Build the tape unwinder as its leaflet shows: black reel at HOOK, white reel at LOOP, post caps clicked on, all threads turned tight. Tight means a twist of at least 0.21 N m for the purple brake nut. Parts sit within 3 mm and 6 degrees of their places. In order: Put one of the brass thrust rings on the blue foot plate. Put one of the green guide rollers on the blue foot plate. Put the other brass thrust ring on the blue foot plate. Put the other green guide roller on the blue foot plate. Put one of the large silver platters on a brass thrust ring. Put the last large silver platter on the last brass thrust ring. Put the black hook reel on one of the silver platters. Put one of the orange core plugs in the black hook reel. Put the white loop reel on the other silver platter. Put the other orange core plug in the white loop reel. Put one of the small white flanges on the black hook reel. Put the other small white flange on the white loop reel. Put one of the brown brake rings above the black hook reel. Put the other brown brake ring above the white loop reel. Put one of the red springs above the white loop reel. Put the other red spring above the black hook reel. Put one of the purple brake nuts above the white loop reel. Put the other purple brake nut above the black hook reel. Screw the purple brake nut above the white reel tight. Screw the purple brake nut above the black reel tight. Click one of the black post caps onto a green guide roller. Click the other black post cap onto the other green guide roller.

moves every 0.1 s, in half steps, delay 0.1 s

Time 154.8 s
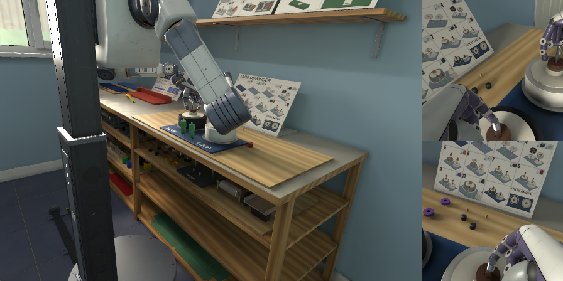C519 R515570531471590534576500565026t516518624i515574625m507544567r490542559l479540553e513537415 L481570572509589456402501482027t516483625i515427626m507456566r490458559l478459553e370531592

R533458483m499500504r499500503l500500502 L492462546m500500505r500500502l501502503
R560482470m500500503l500500502 L487486577r500500502l501501503
R579516460t499505500i500495500m500500502r500498504l501499503 L484518595t500494500i500506500m500500502r500501504l500500503
R591540455 L482538608499500502500t500495499i500505499m500500501
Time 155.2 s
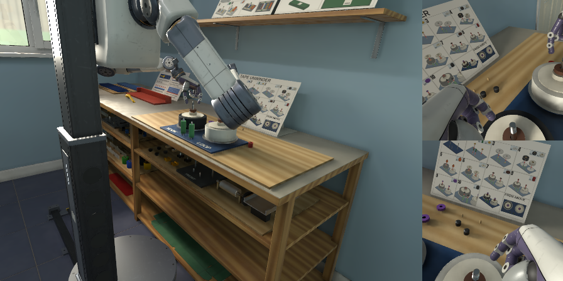C519 R521564528472590534576500565028t516517624i515577625m506544573r490542563l478540557e518531412 L479564580510589456402502482028t515483625i515423626m507457573r490459563l479461557e368526595

R591544455t500504500i500495500 L482542608t500496500i500504500
R591546455 L481544607502500501500t500497499i500504499
R591548455500500500500t501506499i501493499m500500498r500501498l500500499 L482546605502500501500t500493499i501508499m500500498r500499498l500499499
R577550463t500501500i500498500m500501500r500501500l500501500 L484550591t500499500i500502500m499500500r500499500l500500501
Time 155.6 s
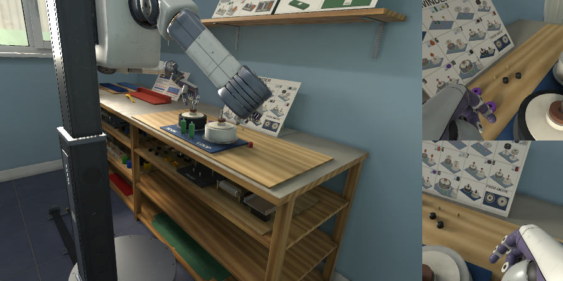C519 R539572519471590533576500565021t515522624i515572625m506543574r490540566l479539559e521522404 L476572601509589456402501482020t515478624i515429625m507457574r490460566l479461559e369524597

R558554476t500505500i500494499m500500499r500500499l500500499 L487554572t500496499i500504499m500500499r500500499l501500499
R531548491t499498501i499502501m500500501r500500501l500500501 L493548539502500501500t499503501i499496501m500500501r500500501l501500501
R511534501 L498536512
R498516504t500497500i500503500 L499520497r500500501l500500501
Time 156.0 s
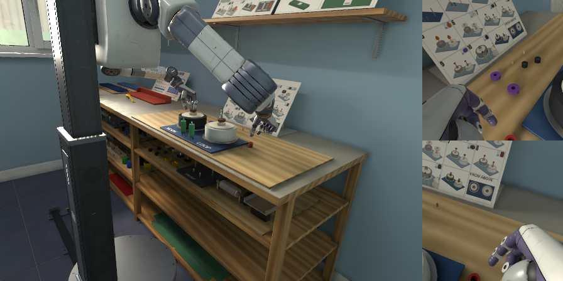C519 R551583514471590533576500565016t515525624i515569625m506544573r490540566l479539559e523521405 L473583616508589456402500482016t515475624i515432625m506457573r490460565l479461559e374527597

R498506499 Lt500501500
hold
hold
hold
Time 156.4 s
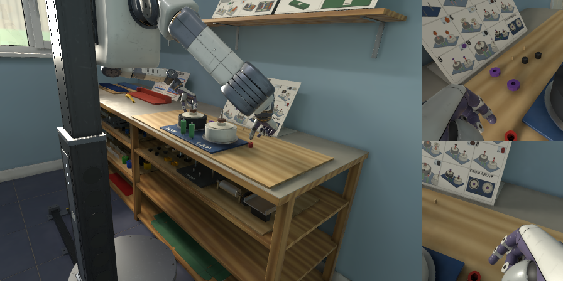C519 R551584514471590533576500565019t515523624i515570625m506544574r490541566l478539560e523521405 L473584615508590457402500482019t515477624i515430626m506457574r490460566l479461560e374527596

R495512504 L503512495
R493524510 L504526488
R488534514 L504536484
R490536515 L504536484
R489534512 L503532486
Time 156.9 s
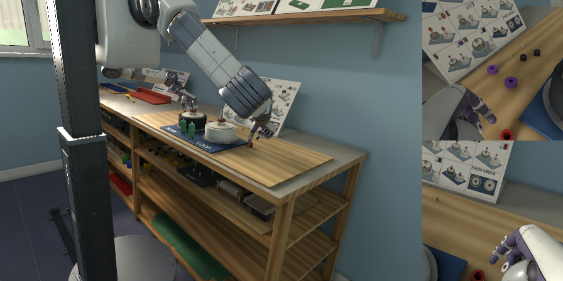C519 R550589516471590533576500565019t515523624i515570625m506544574r490541566l478539560e521525407 L474589613508590457402500482019t515477624i515430626m506457574r490460566l479461560e375530594

R491526509 L502526488
R493516505 L502518492
R495510504t500505500i500496500 L501510494t500494500i500507500
R498506504t500511500i500490500 L500506496t500497500i500504500
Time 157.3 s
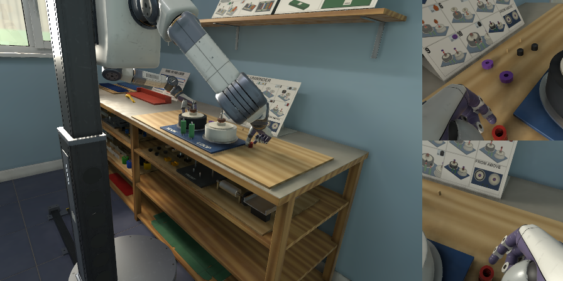C519 R548593517471590533576500565019t515523624i515570625m506544574r490541566l478539560e520528409 L474594611508590457402500482019t515477624i515430626m506457574r490460566l479461560e376532593

R499504502t500511500i500489500 Lt501494499i501507498m500500499r500500499l500500499
Rt500503499i500497499 L501502498t500496500i500506500m500500501r500500501l501500500
R500502500t501506498i501494498m500500498r500500498l500500498 Li500504500m500500501l501500500
Rt501511496i502490496m500500497r500500497l501500497 Lt500498501i500503501r500500501
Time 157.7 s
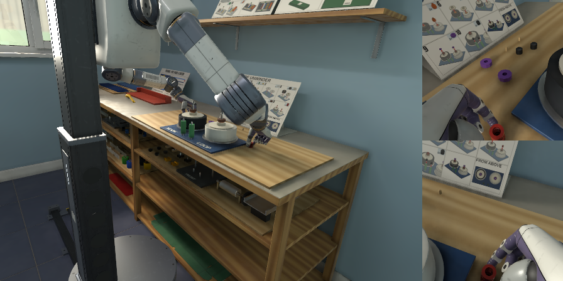C519 R548594518471590533576500565009t515530624i515563625m506544574r490541566l478539560e519528409 L474595611508590457402500482008t515471624i515438625m506457574r490460566l479461559e376532593

R502498501m500500497r500500497 L500498500t500498499i500503499
R500486500t501511497i501490497m500500497r500500497l501501497 L500490500t501493498i501507498m500500498r500500498l500500498
R497468501m500500497r500500497 L500476500t501488496i502511495m500500497r500500497l500500497
R486442506m500500497r500500497l500500498 L503452490i502511496m500500497r500500497
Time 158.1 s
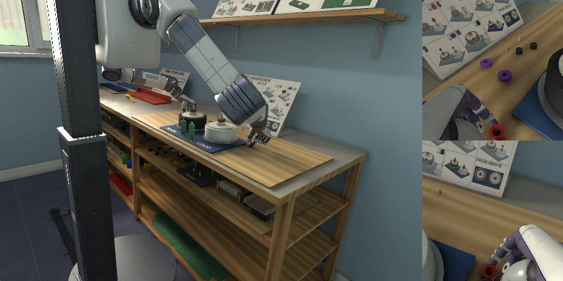C519 R548594518471590533576500565006t515532623i516562625m506544571r490540563l479539556e519528409 L474594611508590457402500482007t515470624i515439625m507457574r490460566l479461559e376532593

R471420512i502490497m500500497r500500497l500500498 L503432477t501487496i502512496m500500497r500500497l501500497
R452406518e507484490 L505420455t501488497m500500497r500500497
R436404523m500500497r500501497l500501498e508490497 L509416439m500500497r500500497l501499498
R429402529500498500500 L513414428m500500497r500500497l500500498
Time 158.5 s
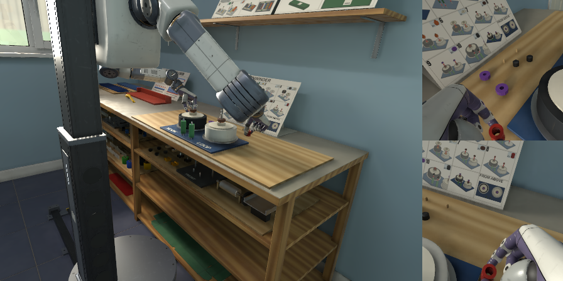C519 R541577520471590533576500565006t515532624i516562625m506544567r490540559l479540553e521525407 L475580605508590457402500482006t515469624i516440625m507456570r490460561l479461555e370526596

R429402529m500500497l500501498 L514414426
R429404529m500501498r499501499 L513416428m500500497r500499497l500500498
R424414528 L512418425
R424442530 L514422421m500500497l500499499
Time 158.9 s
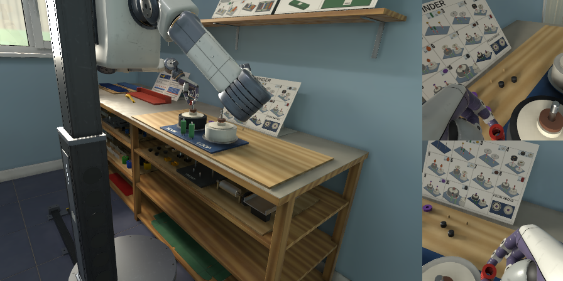C519 R529561525471590533576500565007t515532624i516562625m506544564r490541557l478541551e522526409 L477566592508590457402500482006t515469624i516440625m507456567r491460559l479461553e368524597

R430478527r500501499l500501500 L513432419r499499499l500499499
R454508519 L513464423
R479522510 L511496436m500499498l500499499
R495520502 L508518459r500499499
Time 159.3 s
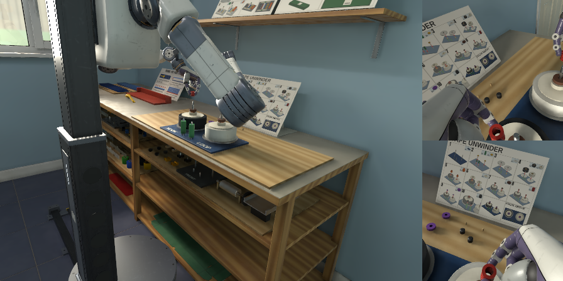C519 R515554530471590533576500565007t515532624i516562625m506545563r490543556l478542551e519533417 L480553575508590457402500482006t515469624i516440625m507456564r490458557l479459551e371525597

L504522484
L501516498
hold
L500502500
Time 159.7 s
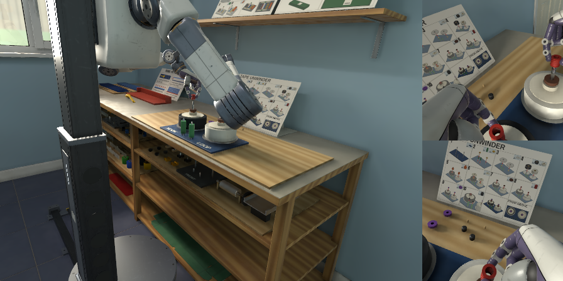C519 R515556530471590533576500565007t515532624i516562625m506545563r490543556l478542551e519533417 L481556572508590457402500482007t515469624i516440625m507455562r490458556l478459551e371526596

hold
hold
R501502498497500501500 L500502500501498503500
R501504498496500503500 L500504500500498504500
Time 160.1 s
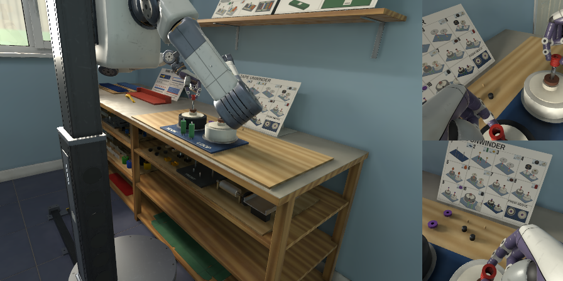C519 R515556530471590533576500566007t515532624i516562625m506545563r490543556l478542551e519533417 L481556572508590457402500482007t515469624i516440625m507455562r490458556l478459551e371526596

R502508501 L501506498500500504500
R502510501 L500510500
R500514500 L500516500
R498516499 L500518500
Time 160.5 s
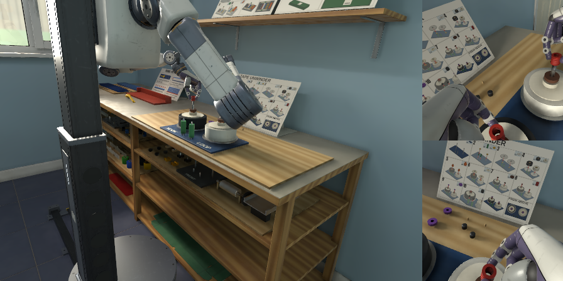C519 R515558530470590532576502566007t515532624i516562625m506545563r490543556l478542551e519533417 L481558572506590457402498482007t515469624i516440625m507455562r490458556l478459551e372527596

R500512500
R500506500 L500504500
hold
hold
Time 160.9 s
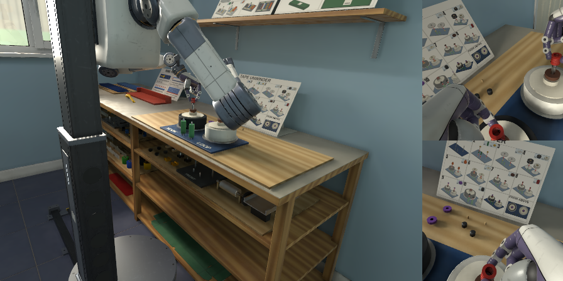C519 R515560530470590532576502565007t515532624i516562625m506545563r490543556l478542551e518534417 L481560571506590457402498482007t515469624i516440625m507455562r490458556l478459551e372528595

hold
R500512500 L500510500
R500524500 L500522500
R500534500 L500534500
R500534500 L500536500
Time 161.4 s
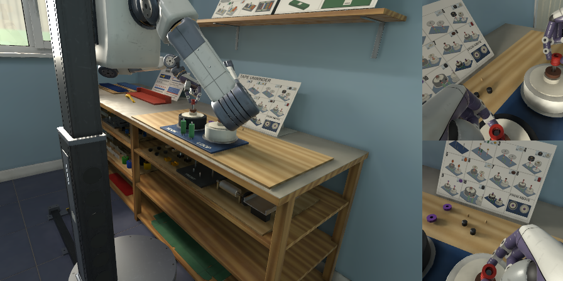C519 R515564530470590532576502566007t515532624i516562625m506545563r490543556l478542551e517535416 L481564572506590457402498481007t515469624i516440625m507455562r490458556l478459551e372529595

R500528500 L498528499
R498520499t501508498i501492498 L500518500t501490498i501508498
R500506500t500503499i500497499 Lt500497499i500503499
Rt500499500i500501500 Lt500501500i500499500
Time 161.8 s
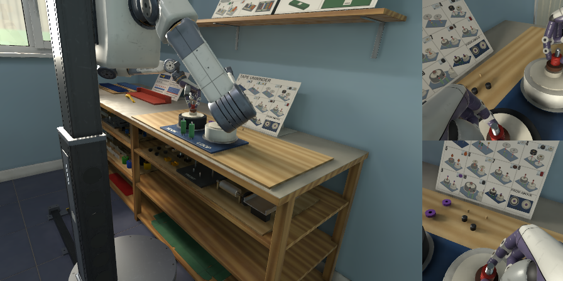C519 R515568530470590532575502566007t516532624i516563625m506545563r490543556l478542551e515536416 L481568571506590457402498482007t515469624i515439625m507455562r490458556l478459551e371530593

Rt500497500i500503500 L500498500t500504500i500497500
R500496500t500497500i500503500 L500496500t500505500i500495500
R500484500 L500484500t500506500i500493500m500501505r500500503l500500503
R500470504t500497500i500502500m500499504r500498503l500500502 L500470504t500503500m500501504r500501504l500501503
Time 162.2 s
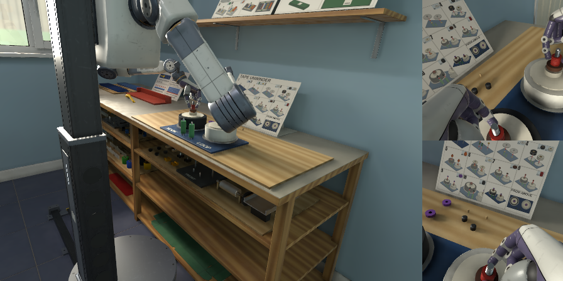C519 R515567530470590532576502565012t515529624i516566625m506545563r490543556l478542551e515536416 L481568571506590457402498482014t515474624i515435625m507455563r490458556l478459551e371530593

R497458528496494498500t500497500i500502500m500500506r500498506l501498505 L508456524504498500500m500502507r500500505l501502506
R491460556494486495500t500497501i500502501m500500506r500498506l501496504 L518458548508494502500m499500506r500500504
R487484590489476490500m500499506r500500502l501498504e532512611 L529480578512492502500m499500506r500500503l500500503
R483512611487468486500t500493500i500506500r500500502l500500503 L535508597516490504500t500505500i499495500m500500502r500500502l500500502
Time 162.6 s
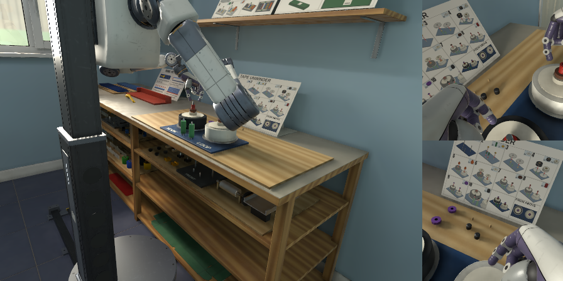C519 R514560537471591528572502570016t515525624i516569625m507544569r490540562l479539556e519536423 L483560577507592461402498479017t515476624i516431625m506457571r490458562l479461557e373527596

R482528617488464485500t500494500i499506500m500499503r500500502l500501503 L539524608521488504500m500500502r500500502l500500502
R481530614489464483500m500500502l500500502 L540528606522488505500i500496500
R481530610491464482500r500500502 L540528606524488506500r500501501
R481530607492464480500r500500502 L538528605524486506500m500499501r500501501
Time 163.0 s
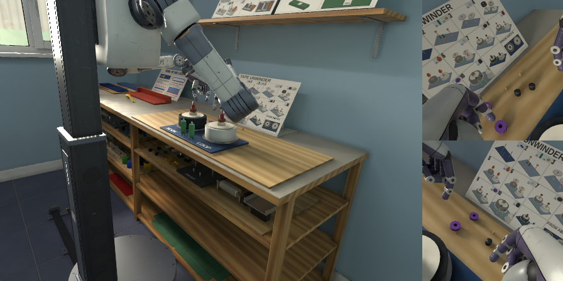C519 R511565559476596513553502585025t515519624i515574626m507543574r490540564l478539559e523538448 L490564599506596473404498472024t515481624i515426625m506457573r490458565l478461559e381526599

R481530607492464480500r500500502l501500501 L539528608524486506500
R482530608495464479500 L540530606522488505500r500501501
R481534612495464479500 L538528601520490506500
R480538609497464480500 L533526589516490504500
